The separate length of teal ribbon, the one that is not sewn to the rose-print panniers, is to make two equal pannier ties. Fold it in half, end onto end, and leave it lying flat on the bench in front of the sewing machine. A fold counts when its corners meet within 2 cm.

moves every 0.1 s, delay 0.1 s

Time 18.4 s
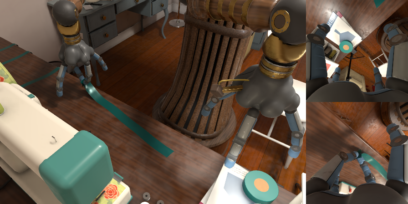C544 R427642434500600500575500434000t500493679i616500677m500512679r385500677e438561537 L557605334500600500420500560195t500610679i610500679m500390679r390500679e531551434

R517480486
R522476483
R526471479501501501500
R529469475501501502500
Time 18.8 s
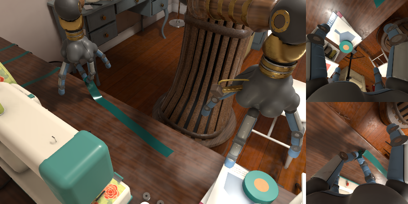C544 R434634428500600500575500434000t500493679i616500677m500512679r385500677e437560532 L557605334500600500420500560195t500610679i610500679m500390679r390500679e531551434

R531468473501500502500
R532470473502500502500e498489461
R534473472502501502500e500488458
R535477470e504489457
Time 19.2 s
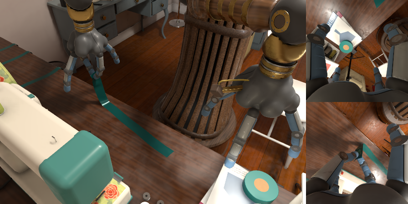C544 R446621416497600503574504433000t500493679i616500677m500512679r385500677e436557518 L557605334500600500420500560195t500610679i610500679m500390679r390500679e531551434

R536482469501500501500
R537487468501500502500
R538496467501501502500
R538504467501501502500
